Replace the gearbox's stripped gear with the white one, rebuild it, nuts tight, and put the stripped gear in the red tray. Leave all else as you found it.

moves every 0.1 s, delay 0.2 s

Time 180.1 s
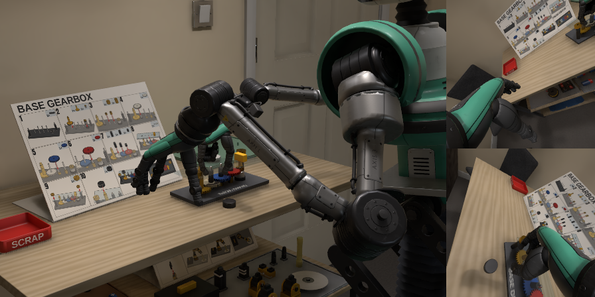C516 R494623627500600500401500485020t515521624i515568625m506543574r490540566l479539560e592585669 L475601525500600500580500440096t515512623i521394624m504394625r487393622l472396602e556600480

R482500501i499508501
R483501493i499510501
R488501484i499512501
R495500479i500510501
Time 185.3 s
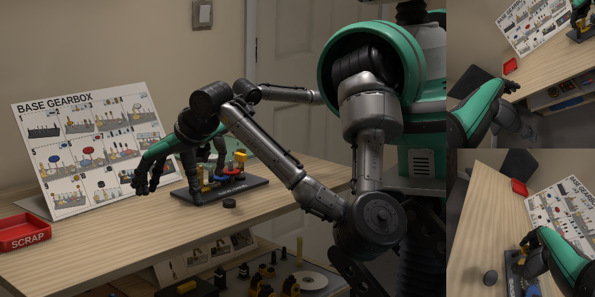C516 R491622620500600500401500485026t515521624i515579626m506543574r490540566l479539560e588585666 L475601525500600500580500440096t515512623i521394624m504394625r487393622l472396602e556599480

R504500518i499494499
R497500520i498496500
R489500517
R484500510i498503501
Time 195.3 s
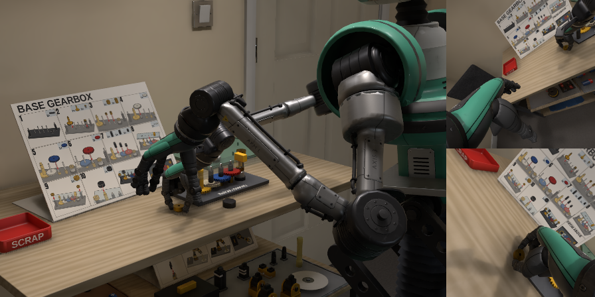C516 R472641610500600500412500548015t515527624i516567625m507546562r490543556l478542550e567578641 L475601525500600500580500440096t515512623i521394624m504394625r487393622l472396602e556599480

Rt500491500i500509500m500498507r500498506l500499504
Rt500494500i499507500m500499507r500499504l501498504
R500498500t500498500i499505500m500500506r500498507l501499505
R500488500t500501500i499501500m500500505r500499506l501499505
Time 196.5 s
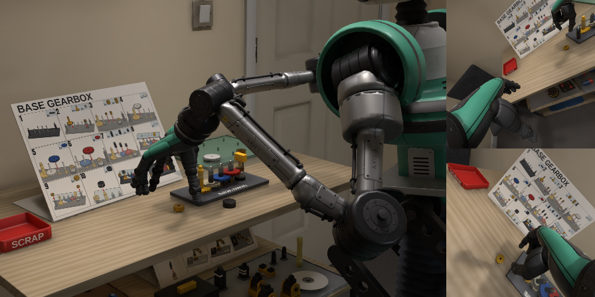C516 R476613616500600500414500552022t515521624i515573625m506543574r490540566l479539560e567565653 L475601525501600500580500440096t515512623i521394624m504394625r487393622l472396602e556599480

R532498548500514499500e525502535
R532499549500513499500e528502533
R532500549500513499500e529501531
R532500549500514499500e530501528
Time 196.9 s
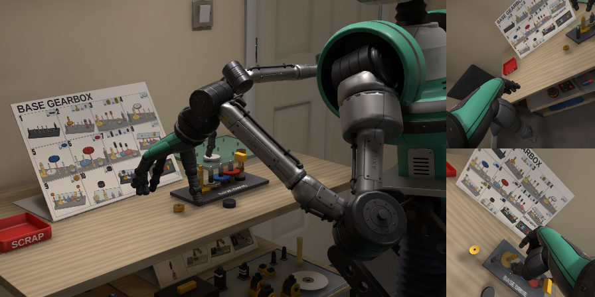C516 R489611635500600500426500567023t515521624i515573625m506543574r490540566l479539560e578565667 L475601525500600500580500440096t515512623i521394624m504394625r487393622l472396602e556600480

R532501548500514499500e531501526
R531500548500513500500e532499524
R531500548500513499500
R530501546500513499500
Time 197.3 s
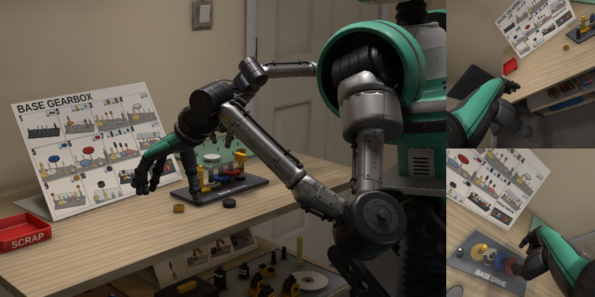C516 R502611654499600500440500580023t515521624i515573625m506543574r490540566l479539560e591565678 L475601525500600500580500440096t515512623i521394624m504394625r487393622l472396602e556600480

R527505542500512499500
R518515528501508500500
R508520512
R502516502
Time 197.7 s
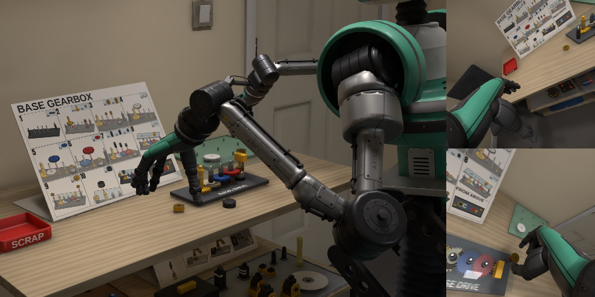C516 R513613671499600500453500588023t515521624i515573625m506543574r490540566l479539560e603566684 L475601525500600500580500440096t515512623i521394624m504394625r487393622l472396602e556600480

R500506500500500499500
hold
hold
hold
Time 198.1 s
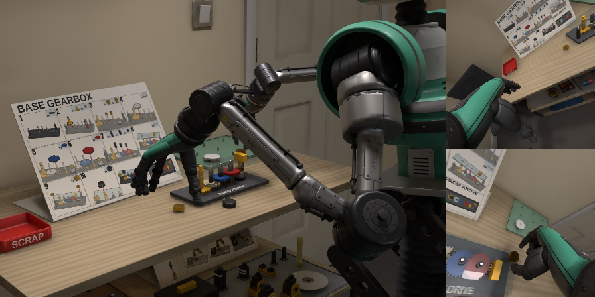C516 R513617671500600500453500588023t515521624i515573625m506543574r490540566l479539560e603568684 L475601525500600500580500440096t515512623i521394624m504394625r487393622l472396602e556600480

R500500500
R500503500e500498501
R500509501500500501500e501500500
R500512501
R501513500
R501511499
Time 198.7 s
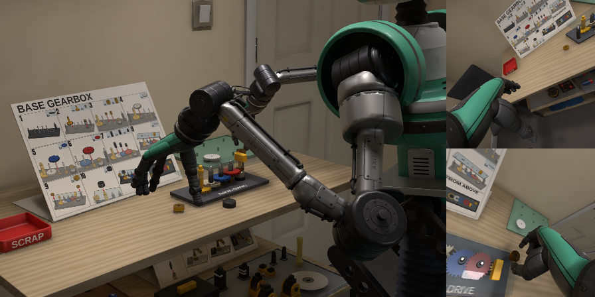C516 R513620672500600500453500588023t515521624i515573625m506543574r490540566l479539560e603568684 L475601525500600500580500440096t515512623i521394624m504394625r487393622l472396602e556599480

R500505500
hold
hold
Rt500505500i500496500
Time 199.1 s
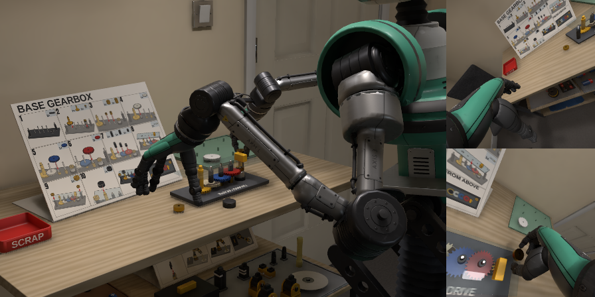C516 R513623671500600500453500588023t515521624i515573625m506543574r490540566l479539560e603569684 L475601525500600500580500440096t515512623i521394624m504394625r487393622l472396602e556599480

hold
Rt500505500
Rt500504500i500496500
Rt500504500
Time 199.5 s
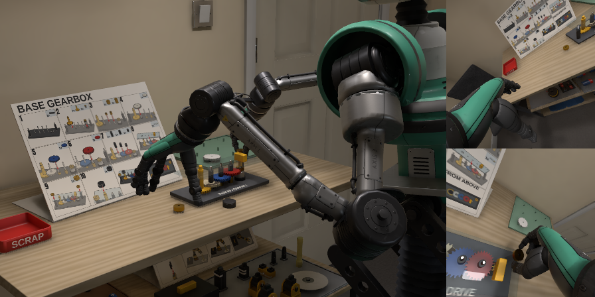C516 R513623671500600500453500588016t515525624i515570625m507543574r490540566l479539560e603569684 L475601525500600500580500440096t515512623i521394624m504394625r487393622l472396602e556599480

Ri500496500
Rt500499500i500496500
Ri500496500
Rt500505499
Rt501515497i502488497m500500498r500500498l500501498
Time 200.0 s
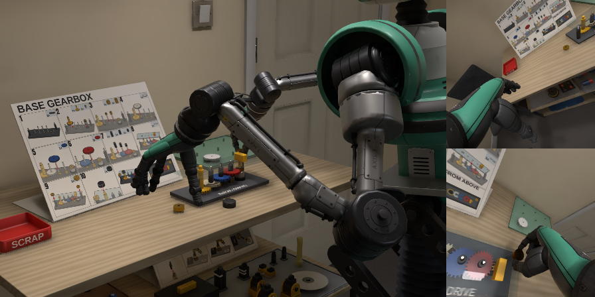C516 R513623671499600500453500588013t515527624i515566625m507543574r490540566l479539560e603569684 L475601525500600500580500440096t515512623i521394624m504394625r487393622l472396602e556599480

Rt502523493i503480493m500500497r500500497l501500497
Rt502524492i504478492m500500497
R500500500500492500500t502524492i504477491m500500497r500500497l501501497
R500500500500478500500m500500497r500500497l501500497
R500500500500467500500m500500497
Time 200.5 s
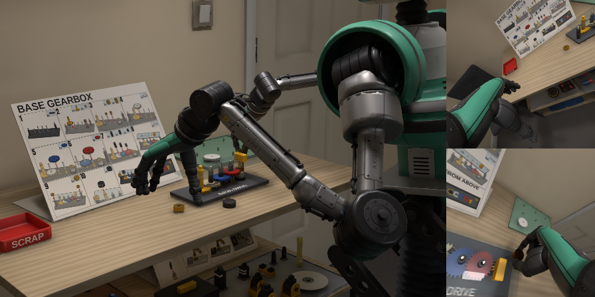C516 R513623671500600500453500588010t515530624i515565625m507543571r490540563l479539557e604569684 L475601525500600500580500440096t515512623i521394624m504394625r487393622l472396602e556599480

R500500500500463500500m500500497r500500497l500500498e526490512
R500500500500462500500
R500500500500462500500m500500497r500501497l500501498
R500499500499470501500
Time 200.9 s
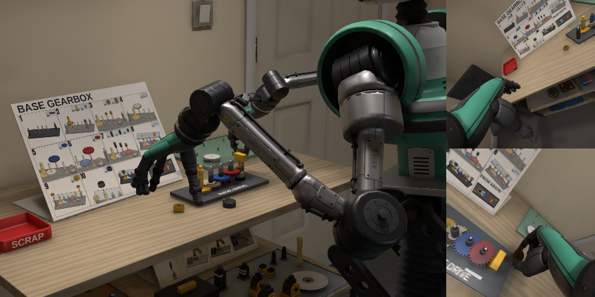C516 R513623671500600501419500558010t515529624i515564625m507543568r490540560l479539554e614566688 L475601525500600500580500440096t515512623i521394624m504394625r487393622l472396602e556600480

R500500501499485501500m500500497l500501498
Rm500501498r499501498
R500500500
hold
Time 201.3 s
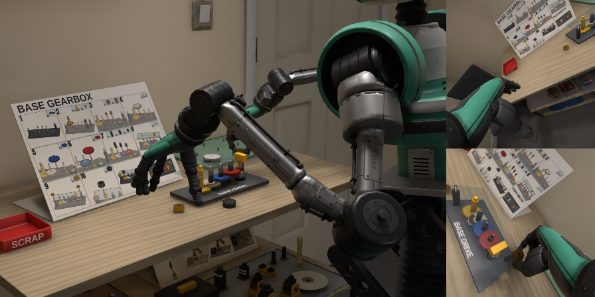C516 R513623671500600500404500528010t516529624i515564625m507543564r490541558l479541552e618565689 L475601525500600500580500440096t515512623i521394624m504394625r487393622l472396602e556600480

Rt501513497i502489497
Rt501500500i500499500m500499500r501500501
Rt500499500i500501500
Rt500499500i500501500
R500500500t500498500i500502500
Rt500498500i500502500
Rt500492500i500507500m500500504r499499502l500500503
Rt500494500i500505500m500500506r499500504l500499503
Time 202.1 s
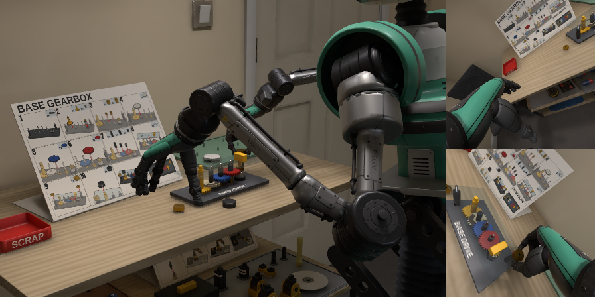C516 R513623671500600500404500528015t516526625i515567625m507543564r491541557l479541551e618565689 L475601525500600500580500440096t515512623i521394624m504394625r487393622l472396602e556600480

Ri500504500m499500508r499499503l501498504
Rm499500506r500500502l500499505
Rm500500504r500501504
Rr500501504
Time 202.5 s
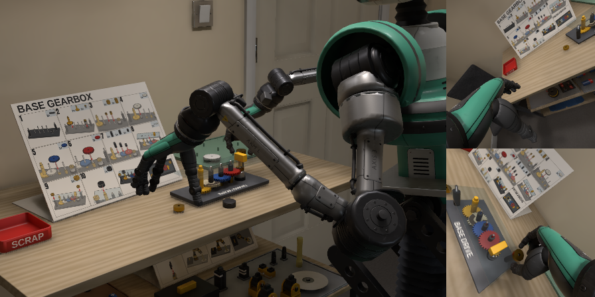C516 R513623671500600500404500528023t516520625i515573625m506543572r490540561l479539557e618565689 L475601525500600500580500440096t515512623i521394624m504394625r487393622l472396602e556600480

R504500499500499500500m500501502l501500502
R511500497
R513500493r500499501
R508499488
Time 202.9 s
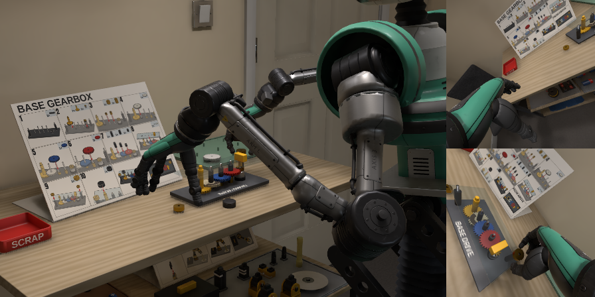C516 R515623671500600500404500528024t516520625i515573625m506544574r490541565l479539559e620565690 L475601525500600500580500440096t515512623i521394624m504394625r487393622l472396602e556600480

R507500485t499500500r500499501
R511500486i501492500
R516500492i501490500e511496502
R519500501i501489499
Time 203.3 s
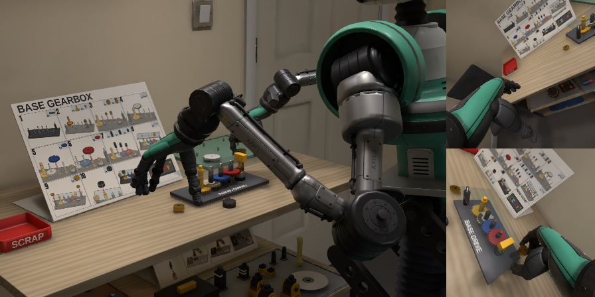C516 R518623666499600500404499527027t515520625i515580626m506544574r490540566l479539559e621565690 L475601525501600500580500440096t515512623i521394624m504394625r487393622l472396602e556600480

R516500510i500491499
R511501516i499495499
R503500516i499501500
R495500516i499504500
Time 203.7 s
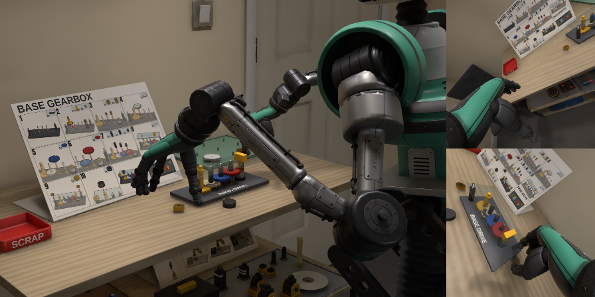C516 R524623668499600500404499528021t515520625i516568625m506544574r490540566l479539559e627563690 L475601525500600500580500440096t515512623i521394624m504394625r487393622l472396602e556599480

R488499512i499504501
R484499507i499507501
R482499499i499510501
R483500490i500510501
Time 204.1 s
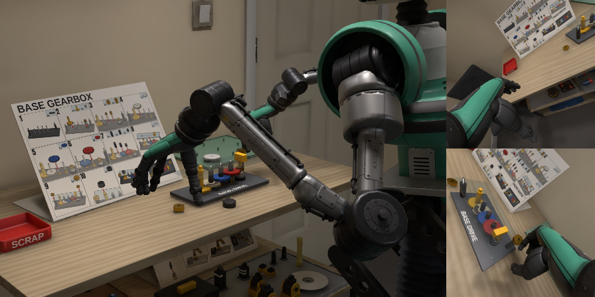C516 R521623674500600500404500528020t515520625i515567625m506544574r490540566l479539559e626563690 L476601525500600500580500440096t515512623i521394624m504394625r487393622l472396602e556599480

R488500483i500509501
R495499479i501503500
R504499481i502498500
R512499487i501496500
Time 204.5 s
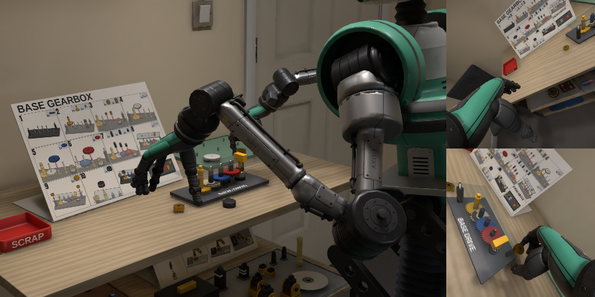C516 R516623669500600500404500528027t515520625i514580626m506544574r490540566l479539559e620565690 L475601525501600500580500440096t515512623i521394624m504394625r487393622l472396602e556599480

R516500494i501495500
R517500501i500494500e515494503
R515500509i500492499
R511500516i499493499
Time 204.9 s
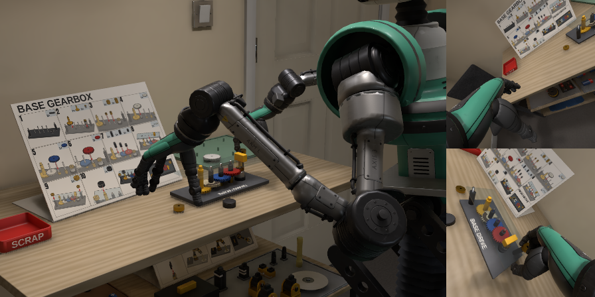C516 R522622665499600500404500527026t515520625i517577626m506544574r490540566l479539559e624564690 L475601525500600500580500440096t515512623i521394624m504394625r487393622l472396602e556599480

R504500520i498496499
R496501519
R488500515i498502500
R483500508i498505501
